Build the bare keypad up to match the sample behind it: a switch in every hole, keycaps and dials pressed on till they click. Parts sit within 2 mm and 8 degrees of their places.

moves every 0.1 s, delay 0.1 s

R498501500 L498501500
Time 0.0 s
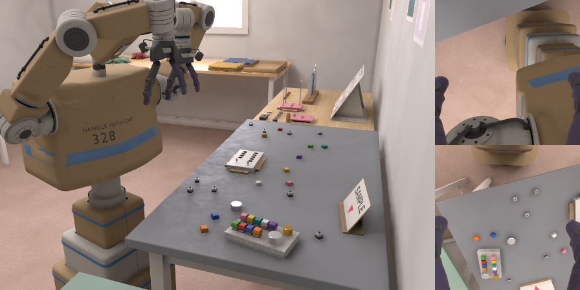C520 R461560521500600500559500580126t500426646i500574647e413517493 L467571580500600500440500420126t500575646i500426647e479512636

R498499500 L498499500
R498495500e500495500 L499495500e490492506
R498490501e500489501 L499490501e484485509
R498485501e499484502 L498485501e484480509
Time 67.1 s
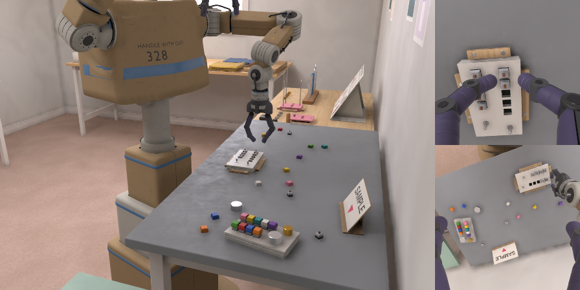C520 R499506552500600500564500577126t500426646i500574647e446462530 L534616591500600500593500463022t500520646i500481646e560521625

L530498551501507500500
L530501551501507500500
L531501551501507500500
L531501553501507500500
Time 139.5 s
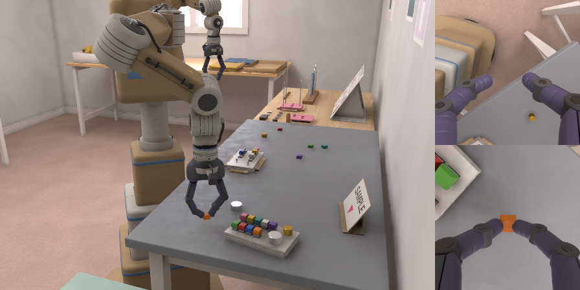C520 R490621469501600500402500481009t500487645i500513645e449519455 L492579690500600500582500557031t500524647i500476647e456492724

R526488549500508501500e554504496
R528491556501509501500
R527495558501509500500
R524499559501509500500
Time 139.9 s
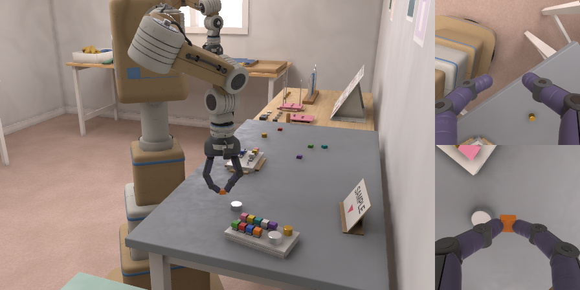C520 R501615489500600499400500491009t500487645i500513645e470521455 L492579690500600500582500557031t500524647i500476647e456492724

R521500559500509500500
R519500560500509500500
R516501563501509500500
R513501563501509500500e562500562
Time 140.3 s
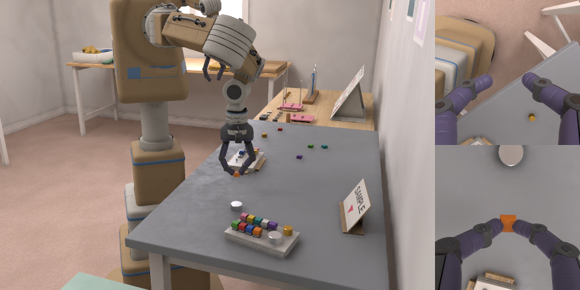C520 R511614515501600499400501504009t500487645i500513645e507521469 L492580690500600501583500557031t500524647i500476647e456492724

R511500564501509500500e552499567
R509500564501510500500e540500568
R506501564501510500500e530501568
R504501563501509500500
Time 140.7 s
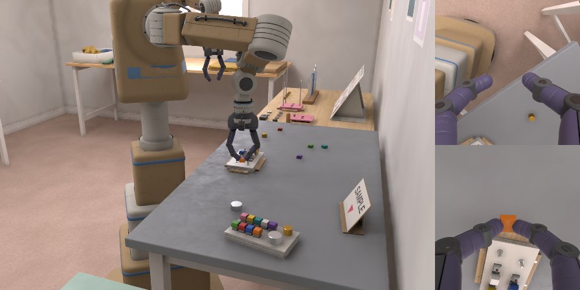C520 R516614542500600499402501518009t500488645i500513645e529521498 L492580691500600500583500557031t500524647i500476647e456492724

R501501559500508500500e514497563
R498502551500507500500e507493557
R498503539501505500500e502496540
R498503528501504500500
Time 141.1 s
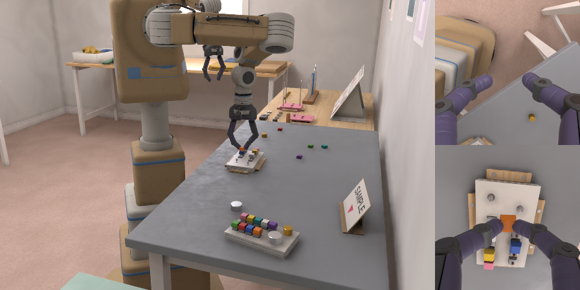C520 R517615568500600499405500530009t500488645i500513645e535520526 L492580691500600500582500557031t500524647i500476647e456492724

R498503517
R498503509
R499502503
hold
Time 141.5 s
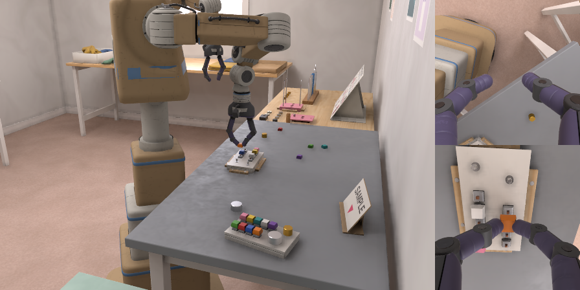C520 R516616577500600499406500534009t500488645i500513645e535521535 L492580691500600500583500557031t500524647i500476647e456492724

hold
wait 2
R499501499
R499501498
R499501498500501500500
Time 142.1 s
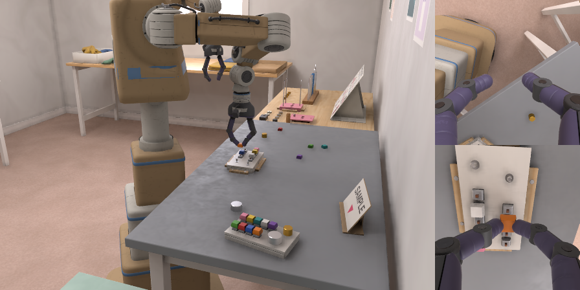C520 R516616577500600500406500533009t500488645i500513645e535521535 L492580691500600500582500557031t500524647i500476647e456492724

R499501499
hold
R499502500
R499507500
R499512499
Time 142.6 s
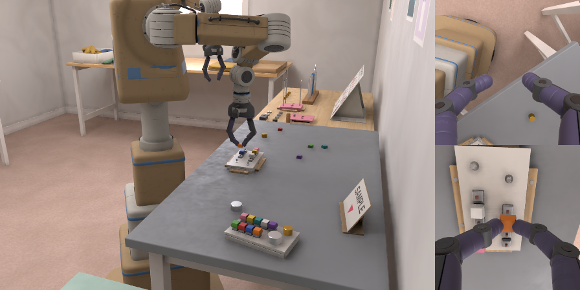C520 R516616577500600500406500534009t500488645i500513645e535521535 L492580691500600500582500557031t500524647i500476647e456492724

R499514499
R499514500
R499511500
R499509499
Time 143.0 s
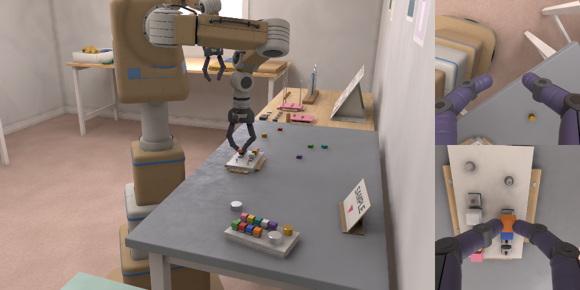C520 R516621577500600500406500534009t500488645i500513645e535525535 L492580691500600500582500557031t500524647i500476647e456492724

R500509499
R500509499
R499509499
R499511499
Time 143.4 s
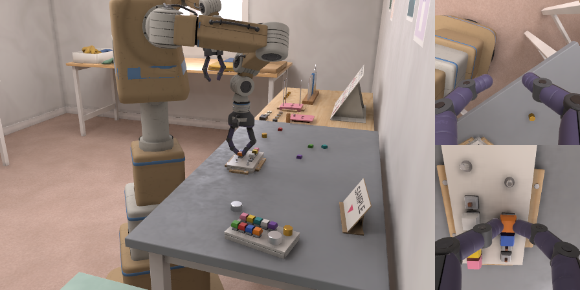C520 R516624577500600500406500534009t500488645i500513645e534527535 L492580691500600500582500557031t500524647i500476647e456492724

R499510499
hold
hold
R499505498t500514494i500479491
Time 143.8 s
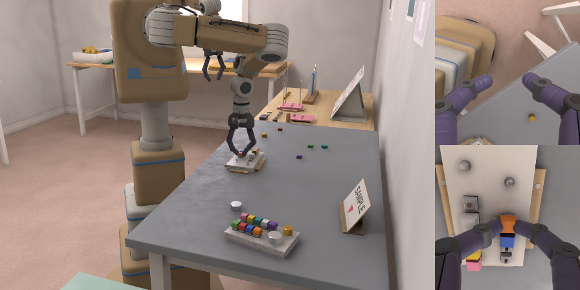C520 R516625577500600500406500534009t500488644i500513645e534528535 L492580691500600500582500557031t500524647i500476647e456492724

R499502498t500499500i500499500
R499500499t500498500i500502500
R499497499t500496500i500503500
R499491499t500497500i500503500
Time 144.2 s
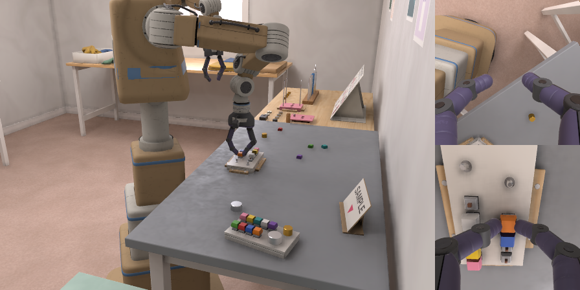C520 R516624577500600500406500534013t500485645i500515646e534528535 L492580691500600500583500557031t500524647i500476647e456492724

R499485498i500502500
R498484491t500497501i500503501
R497486481500499500500t500497501
R496488467t500497501i500502501
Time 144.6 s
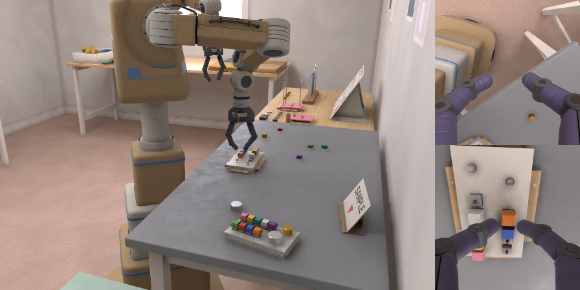C520 R516619575500600500406500534019t500482645i500518646e535524533 L492580691500600500583500557031t500524647i500476647e456492724

R496491456500498500500i500502500
R495495446500497500500e495491448
R494499442t500499500i500501500
R493501439500498500500
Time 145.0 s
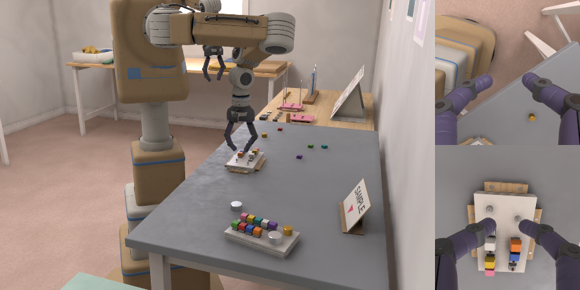C520 R515614558501600500405500531024t500479646i500520646e535520516 L492580691500600500582500557031t500524647i500476647e456492724

R493502440499497500500
R493501439499497500500
R493501438499497500500
R494501440500498500500
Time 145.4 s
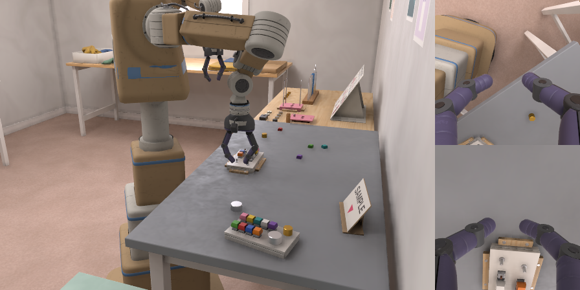C520 R512614532500600500404500528025t500479646i500521646e523519486 L492580691500600500582500557031t500524647i500476647e456492724

R494502442500498500500
R494504446499498500500
R494507452499498500500
R495509462499498500500
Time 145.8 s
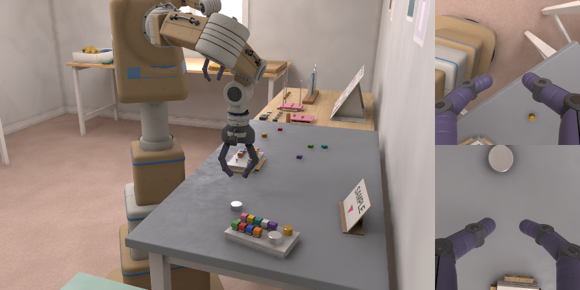C520 R510615507500600501403500525025t500479646i500521646e496520462 L492579690500600500582500557031t500524647i500476647e456492724

R497510472
R498509482499499499500
R498507490
R498504496
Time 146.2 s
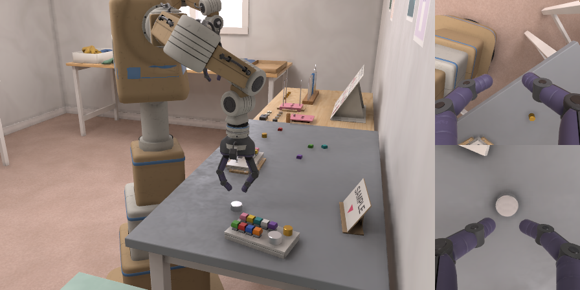C520 R509619494500600500403500523025t500479646i500521646e483521457 L492579690500600500582500557031t500524647i500476647e456492724

R499502499500500500500
hold
hold
hold
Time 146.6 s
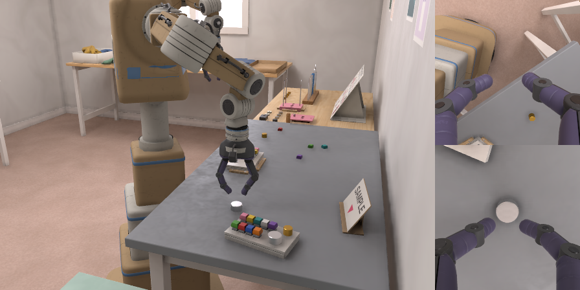C520 R509620493500600500403500522025t500479646i500521646e482521457 L492580690500600500583500557031t500524647i500476647e456492724

hold
R499500501
R499500502
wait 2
R499501500
hold
R499503500t500492500i500508500
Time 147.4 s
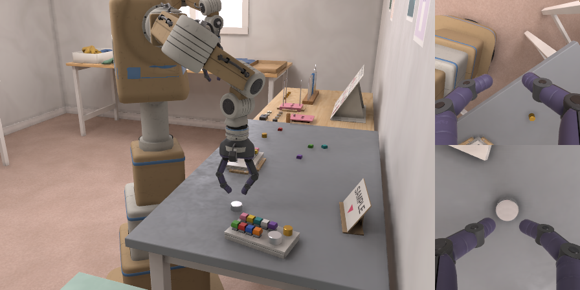C520 R509619493500600500403500522025t500479646i500521646e482521457 L492580690500600500582500557031t500524647i500476647e456492724

R499506500
R499508499
R499509499
R499512499
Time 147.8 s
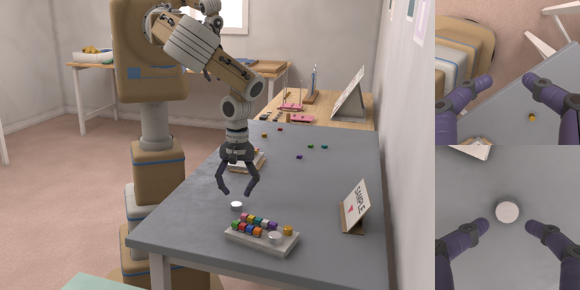C520 R509622493500600500403500522040t500471646i500528646e483521457 L492580690500600500582500557031t500524647i500476647e456492724

R499518500
R499518500
R499514500
R499509500
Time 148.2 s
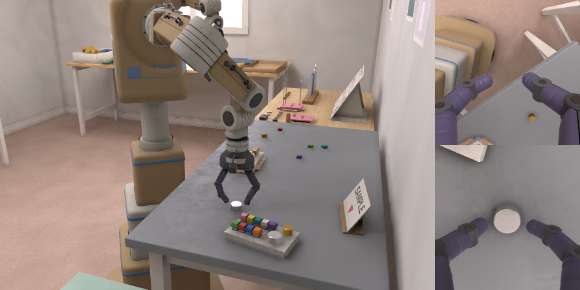C520 R509628493500600500403500522041t500471646i500529646e487522459 L492580690500600500582500557031t500524647i500476647e456492724

hold
hold
hold
Rt500504500i500495500
R499501500500499500500
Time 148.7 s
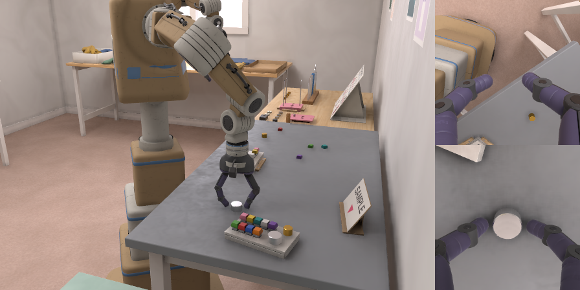C520 R509630493500600500403500522041t500471646i500529646e489522459 L492580690500600500582500557031t500524647i500476647e456492724

Rt500504500i500495500
Rt500504500i500495500
Rt500504500i500495500
Rt500504500i500499500
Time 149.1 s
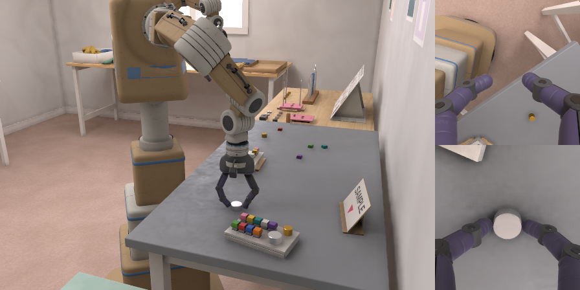C520 R509630493500600500402500522031t500476646i500523647e489522459 L492580690500600500582500557031t500524647i500476647e456492724

Rt500510497i500485495
R499500500t500520492i500469486
R499495500t500528486i500458476
R499487502i500460477
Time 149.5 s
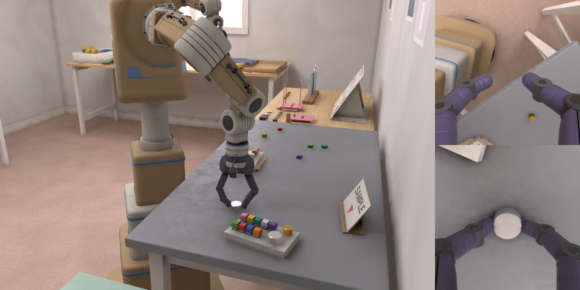C520 R509630493500600500402500522025t500479646i500521646e489522459 L492580690500600500582500557031t500524647i500476647e456492724

R499476510t500529486i500459477
R500469520
R501470533t500528487
R502477545
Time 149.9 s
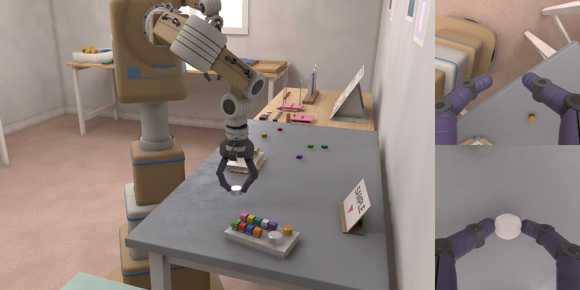C520 R509619499501600500402501522025t500479645i500521646e487521458 L492579690500600500582500557031t500524647i500476647e456492724

R502483555
R502486561
R502493562
R502498562e559498572
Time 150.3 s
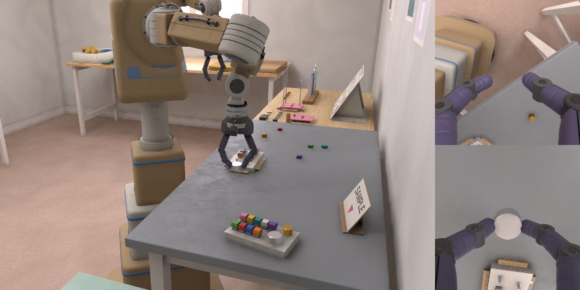C520 R511611523501600500402501521025t500479645i500521646e510520472 L492580690500600500583500557031t500524647i500476647e456492724

R502500563e549494577
R502501562
R501501556501501500500e522494566
R501502550e513492558
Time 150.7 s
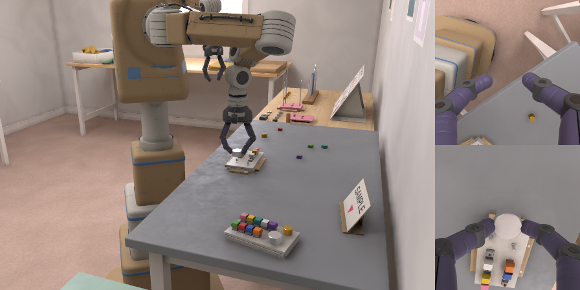C520 R512611549500600499402500522025t500479645i500521646e532519504 L492580691500600500583500556031t500524647i500476647e456492724

R501503539e507496542
R500503528e503500527
R500503517
R500503510
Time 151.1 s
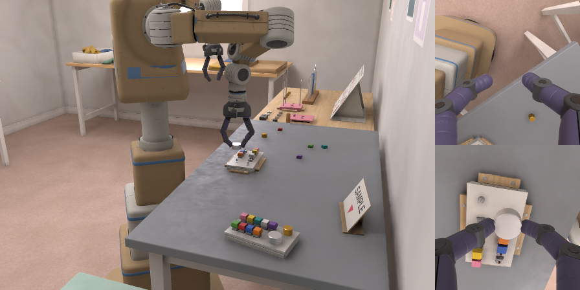C520 R512612565500600500403500522025t500479645i500521646e535517524 L492579691500600500583500557031t500524647i500476647e456492724

R499502504
hold
hold
hold
hold
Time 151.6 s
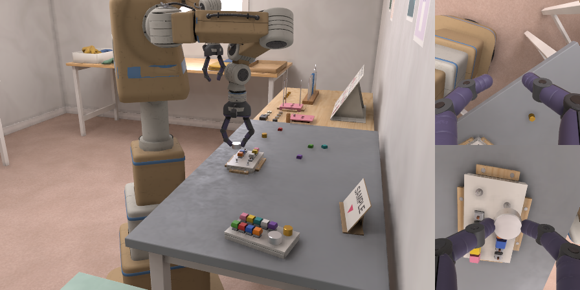C520 R512613567500600500403500522025t500479645i500521646e535518527 L492580691500600500582500557031t500524647i500476647e456492724

hold
R499501498
hold
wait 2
R500510499
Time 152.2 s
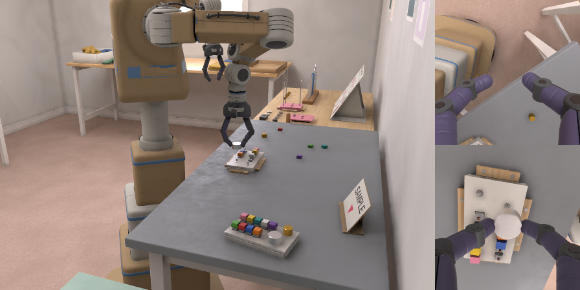C520 R512613566500600500403500522025t500479645i500521646e535518526 L492580691500600500582500557031t500524647i500476647e456492724

R500518499
R499519500
R499516500
R499512499
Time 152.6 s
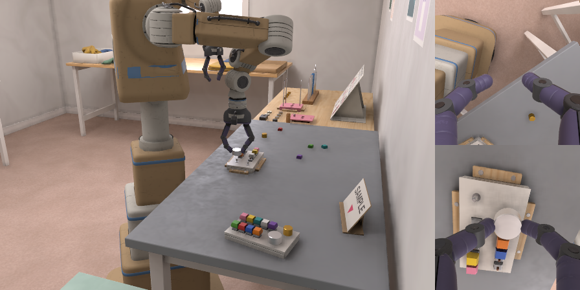C520 R512619566500600500403500522025t500479645i500521646e535522527 L492580691500600500582500557031t500524647i500476647e456492724

R499508499
R499506499500500500500
R500506500
hold
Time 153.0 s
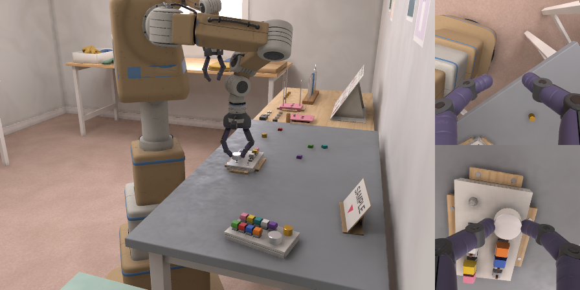C520 R512622566500600500403500522025t500479645i500521646e535525527 L492580691500600500582500557031t500524647i500476647e456492724

R499502499
hold
hold
R499503499
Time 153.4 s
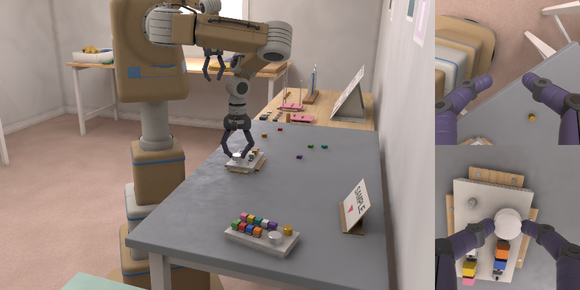C520 R512623566500600500403500522025t500479645i500521646e535526527 L492580691500600500582500557031t500524647i500476647e456492724

R499506499
R499506499
R499505499
hold
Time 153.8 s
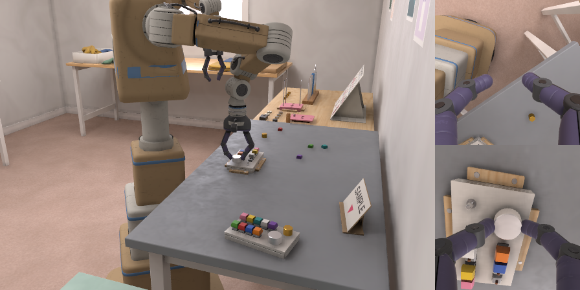C520 R512625566500600500403500522025t500479645i500521646e535527527 L492580691500600500582500557031t500524647i500476647e456492724

hold
R499501499t500521491i500467484
R499500499t500507498i500488497
R499496499t500499500i500501500
R499492499t500497500i500503500
R499490499t500496500i500504500
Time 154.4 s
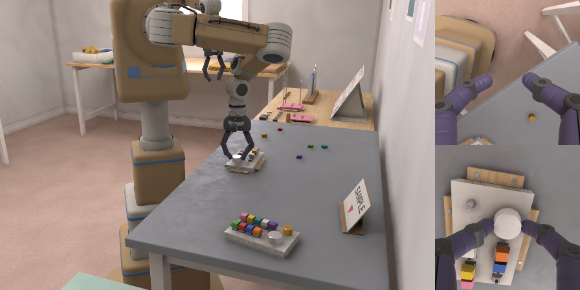C520 R512624566500600500403500522027t500478646i500522647e535527527 L492580691500600500582500557031t500524647i500476647e456492724

R499491500t500495500i500505500
R500495500
hold
hold
